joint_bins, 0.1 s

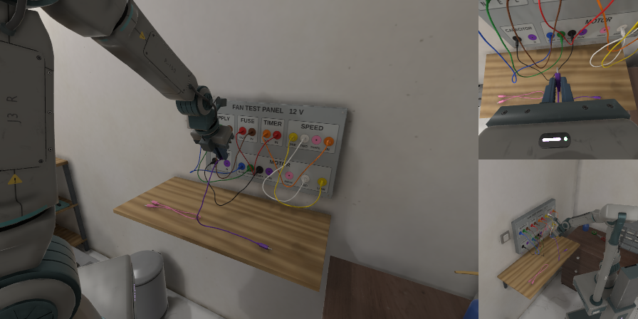R joints -14 4 24 120 -2 19 1, 464 310 262, 47 38 -79, 62 -78 -1, 10. Torso joints 555. Base. Camera 212 -313 487, 42 84 -34, 90 -44 2

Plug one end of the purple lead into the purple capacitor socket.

109 131 117 136 97 119 166 0 128 128 128 128
